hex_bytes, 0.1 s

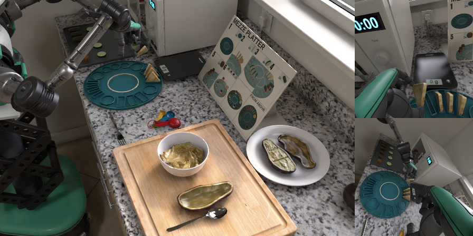R -178 683 1087, 0 100 0, 12 0 99, 29, tips 16 16 107, 16 78 108, 6 43 75, -10 41 66, -21 39 59. L -159 877 1391, 30 90 -33, -72 -1 -69, 33, tips 15 -15 124, 15 -82 125, 6 -45 62, -10 -43 56, -22 -42 51. Base. Camera 973, 0 67 74, 100 0 0

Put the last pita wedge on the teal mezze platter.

800800800800800800B2A8008008008008008008008008008008008008008008007FD8058B77FC849807D13800800800800800800800800800800800800800800800800800800
